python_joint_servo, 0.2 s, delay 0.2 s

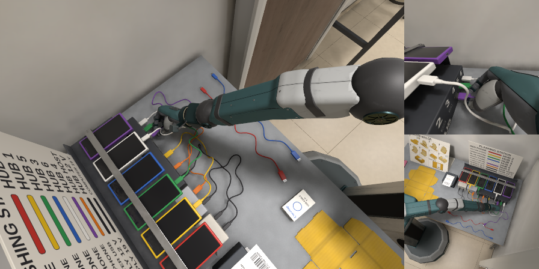R joints -36 94 42 -6 62, 676 492 36, 4 68 -73, 98 -16 -10, 2, tips 13 36 124, 17 61 126, 7 45 62. Torso joints 814. Base. Camera 372 502 719, 27 -16 -95, -64 -77 -5
arm.servo_j([-0.628, 1.641, 0.725, -0.097, 1.080])
arm.gripper.move(0.002)
arm.move_thumb(0.013, 0.036, 0.124)
arm.move_index(0.017, 0.061, 0.126)
arm.move_middle(0.007, 0.045, 0.062)
torso.move(0.814)
base.move(0.000, 0.000, 0.000)

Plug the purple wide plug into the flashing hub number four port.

arm.servo_j([-0.631, 1.645, 0.717, -0.093, 1.082])
arm.gripper.move(0.000)
arm.move_thumb(0.017, 0.055, 0.117)
arm.move_index(0.019, 0.041, 0.119)
arm.move_middle(0.007, 0.045, 0.063)
